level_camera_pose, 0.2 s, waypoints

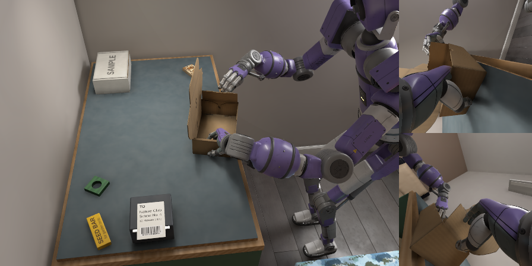R 105 812 1078, -59 54 -60, -8 -78 -63, 49, tips 15 14 125, 20 78 125, 4 79 125, -13 80 121. L 42 895 851, -59 79 18, -21 6 -98, 3, tips 17 -35 123, 21 -53 125, 7 -53 125, -12 -53 122. Base. Camera 1796, 0 69 72, 100 0 0
R526703520441554440492422437049t500500500i500500500m500500500r500500500 L510724463441579518479506402003t500500500i500500500m500500500r500500500 B500500500

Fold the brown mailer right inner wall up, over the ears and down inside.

R523707514444561445491429430050i500502500 L510727462441579517479505402000t504463481i497524487m499512493r501507497
